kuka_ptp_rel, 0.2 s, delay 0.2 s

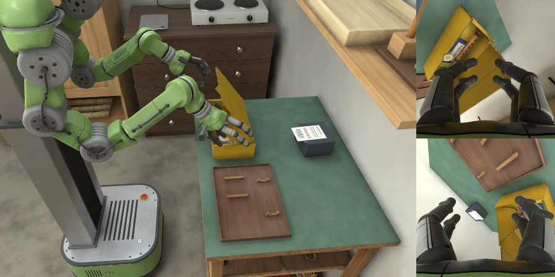R joints -10 -19 44 100 140 103 11, 554 -148 172, 64 -3 -77, -62 58 -53, 107, tips 18 -62 147, 18 61 147, -18 60 147, -18 -61 147. L joints -9 -43 45 123 146 91 24, 467 164 213, 76 -1 -65, 47 69 55, 30, tips 18 23 146, 18 -23 146, -18 -23 146, -18 23 146. Torso joints 673. Base. Camera 422 -909 894, 4 73 -68, 100 -6 0

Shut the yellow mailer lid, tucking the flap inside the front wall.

R: PTP_REL {A1 0.62, A2 7.24, A3 2.22, A4 -10.62, A5 -2.03, A6 4.09, A7 -17.57}
R: GRIP(126.1)
L: PTP_REL {A1 -3.81, A2 1.12, A3 8.80, A4 -6.41, A5 -6.58, A6 8.86, A7 -14.39}
L: GRIP(29.3)
